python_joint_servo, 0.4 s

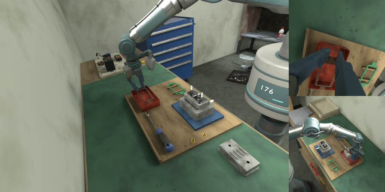R joints 32 65 55 -7 64 -113, 621 -402 903, -12 -6 -99, -99 10 11, 21. Torso joints 243. Base. Camera 863 238 1317, -29 -77 -57, -87 46 -16
arm.servo_j([0.559, 1.130, 0.968, -0.124, 1.114, -1.977])
arm.gripper.move(0.021)
torso.move(0.243)
base.move(0.000, 0.000, 0.000)

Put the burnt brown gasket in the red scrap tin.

arm.servo_j([0.553, 1.169, 0.972, -0.151, 1.062, -1.951])
arm.gripper.move(0.010)
